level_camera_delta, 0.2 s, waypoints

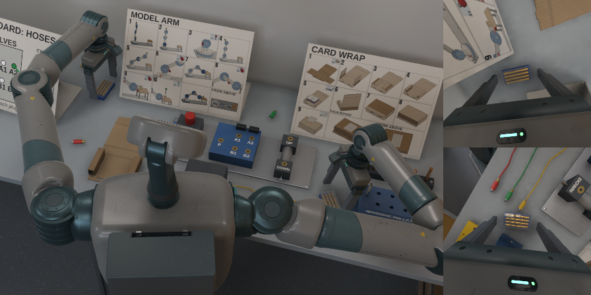R 385 1440 1018, -19 98 -4, -21 0 98, 112. L -348 1452 1474, 0 100 0, -43 0 -90, 112. Base. Camera 1488, 3 77 64, 100 -4 0

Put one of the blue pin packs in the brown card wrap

R496526498500500500500 L499516501500500500500 B500500500
